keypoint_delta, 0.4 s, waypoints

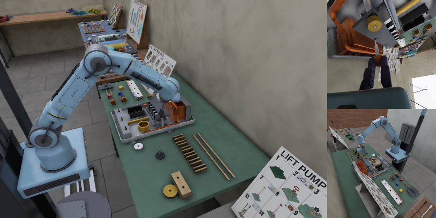R -19 603 956, -15 74 65, -99 -15 -7, 13. Base. Camera 772, -2 57 82, 100 3 0

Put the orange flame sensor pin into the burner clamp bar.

R489532526498470527524480526
